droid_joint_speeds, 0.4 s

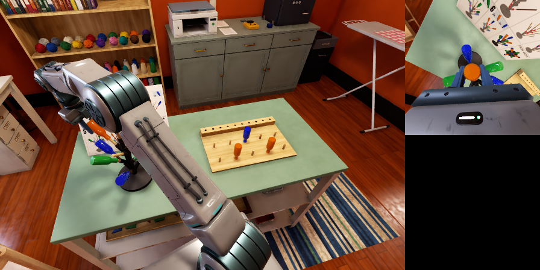R joints -20 46 4 61 -12 74 -5, 656 215 278, 5 -14 -99, 52 -84 15, 34. Torso joints 554. Base. Head -28 46. Camera -22 112 789, 62 -33 -71, -47 -88 0

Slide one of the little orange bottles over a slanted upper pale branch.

[0.02, -0.06, 0.00, 0.20, 0.00, -0.14, 0.01, 0.73, 0.000, 0.000, 0.000, 0.000, 0.00, 0.00]
